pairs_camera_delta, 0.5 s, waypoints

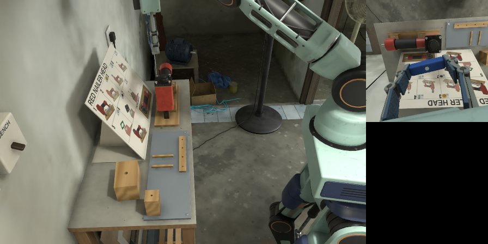R -105 -279 1056, 4 77 64, 22 62 -76, 75. Base. Camera 783, -4 -77 -64

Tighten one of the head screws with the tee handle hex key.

position x=-1 y=-1 z=+0 rotation rx=-2.8 ry=-49.5 rz=-41.1 grip=-10 | base forward=+0 left=+0 turn_left=+0.0
